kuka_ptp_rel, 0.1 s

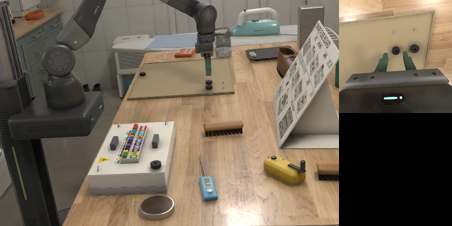R joints -22 48 76 0 57 22, 603 150 924, 0 0 -100, -1 -100 0, 39. Torso joints 481. Base. Camera 652 -1546 1460, -12 92 -38, 99 9 -10

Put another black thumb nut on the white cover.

PTP_REL {A1 0.02, A2 0.17, A3 0.14, A4 0.00, A5 -0.32, A6 -0.02}
